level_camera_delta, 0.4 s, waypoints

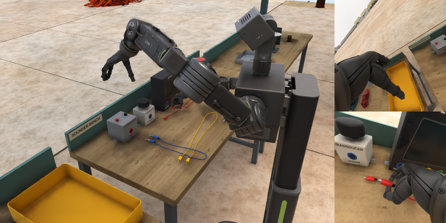R 22 915 1598, -27 90 -33, -62 10 78, 4, tips 15 27 90, 16 49 92, 6 38 52, -9 35 47, -18 35 43. L -183 437 995, 0 100 0, 95 0 -31, 81, tips 13 10 103, 18 -89 104, 3 -90 105, -11 -90 102, -24 -88 86. Base. Camera 973, -2 50 86, 100 3 0

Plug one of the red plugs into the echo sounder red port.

R517502551484555492496t501509496i500492496m500500501r500500500l500500500 L500500500500500500500 B500500500
